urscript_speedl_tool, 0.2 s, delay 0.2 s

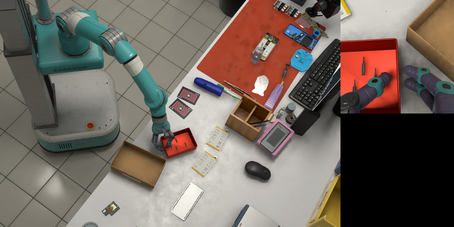R 132 1592 649, 21 82 -52, -93 0 -37, 16, tips 0 -15 121, 10 15 123, -10 15 123. Camera 1620, 9 89 45, 100 -10 0

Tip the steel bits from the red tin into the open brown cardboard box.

speedl(in_tool([0.000, 0.000, 0.000, 0.00, 0.00, 0.00]), a=5)
rq_move(247)
set_thumb([0.000, 0.010, -0.002])
set_index([0.000, -0.014, -0.002])
set_middle([0.000, -0.014, -0.002])
